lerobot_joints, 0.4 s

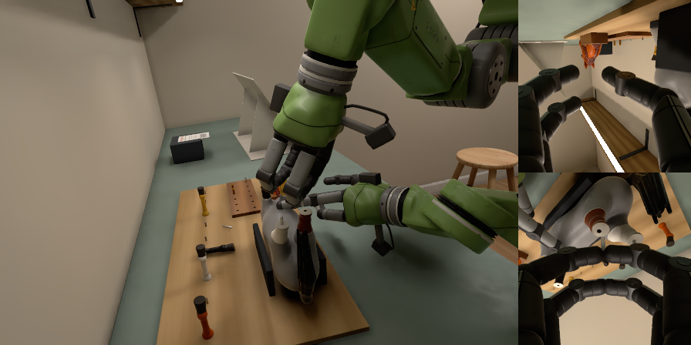R joints -21 15 58 48 99 147 91, 601 -87 172, 24 -27 -93, 75 66 0, 0, tips 18 -8 129, 18 7 130, -18 6 129, -18 -5 129. L joints -29 9 -8 98 78 -55 -144, 489 -213 80, 32 -92 -21, 95 32 6, 21, tips 18 4 145, 18 -33 147, -18 -33 146, -18 109 123. Torso joints 688. Base. Camera 733 260 359, -24 -89 -38, -94 31 -12
{"right_j1.pos": -21.0, "right_j2.pos": 15.2, "right_j3.pos": 57.8, "right_j4.pos": 48.4, "right_j5.pos": 99.4, "right_j6.pos": 146.9, "right_j7.pos": 90.7, "right_grip.pos": 0, "right_thumb_x.pos": 17.9, "right_thumb_y.pos": -7.9, "right_thumb_z.pos": 129.1, "right_index_x.pos": 18.4, "right_index_y.pos": 7.1, "right_index_z.pos": 129.5, "right_middle_x.pos": -18.4, "right_middle_y.pos": 5.5, "right_middle_z.pos": 128.8, "right_ring_x.pos": -18.4, "right_ring_y.pos": -5.1, "right_ring_z.pos": 129.2, "left_j1.pos": -28.8, "left_j2.pos": 9.1, "left_j3.pos": -7.6, "left_j4.pos": 97.5, "left_j5.pos": 77.9, "left_j6.pos": -54.5, "left_j7.pos": -143.9, "left_grip.pos": 17, "left_thumb_x.pos": 18.4, "left_thumb_y.pos": 4.3, "left_thumb_z.pos": 145.1, "left_index_x.pos": 18.4, "left_index_y.pos": -32.9, "left_index_z.pos": 146.8, "left_middle_x.pos": -18.4, "left_middle_y.pos": -32.8, "left_middle_z.pos": 146.5, "left_ring_x.pos": -18.4, "left_ring_y.pos": 108.9, "left_ring_z.pos": 122.6, "t1.pos": 688.5, "forward.pos": 0.0, "left.pos": 0.0, "turn_left.pos": 0.0}

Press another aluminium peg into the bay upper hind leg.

{"right_j1.pos": -20.8, "right_j2.pos": 15.1, "right_j3.pos": 57.5, "right_j4.pos": 48.6, "right_j5.pos": 99.8, "right_j6.pos": 146.6, "right_j7.pos": 90.7, "right_grip.pos": 0, "right_thumb_x.pos": 18.9, "right_thumb_y.pos": 0.1, "right_thumb_z.pos": 126.1, "right_index_x.pos": 18.4, "right_index_y.pos": -5.9, "right_index_z.pos": 121.5, "right_middle_x.pos": -18.4, "right_middle_y.pos": -6.1, "right_middle_z.pos": 122.0, "right_ring_x.pos": -18.4, "right_ring_y.pos": 7.1, "right_ring_z.pos": 121.2, "left_j1.pos": -28.3, "left_j2.pos": 9.7, "left_j3.pos": -8.4, "left_j4.pos": 95.5, "left_j5.pos": 80.3, "left_j6.pos": -55.5, "left_j7.pos": -141.8, "left_grip.pos": 17, "left_thumb_x.pos": 18.4, "left_thumb_y.pos": 4.8, "left_thumb_z.pos": 145.3, "left_index_x.pos": 18.4, "left_index_y.pos": -33.0, "left_index_z.pos": 146.7, "left_middle_x.pos": -18.4, "left_middle_y.pos": -33.1, "left_middle_z.pos": 146.7, "left_ring_x.pos": -18.4, "left_ring_y.pos": 107.4, "left_ring_z.pos": 124.0, "t1.pos": 687.7, "forward.pos": 0.1, "left.pos": -0.1, "turn_left.pos": 0.0}
